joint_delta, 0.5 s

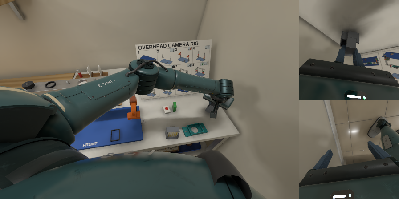R joints 18 38 -109 55 -158 15 -137, 137 -355 429, 0 -1 -100, -66 75 -1, 110. L joints 77 -6 -101 54 -122 56 -121, 603 -91 842, 49 -12 -86, 24 97 1, 23. Torso joints 402. Base. Head 26 49. Camera 100 34 1328, 59 29 -75, 44 -90 0

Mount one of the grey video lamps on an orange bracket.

L588593520753503636650477 B500500500
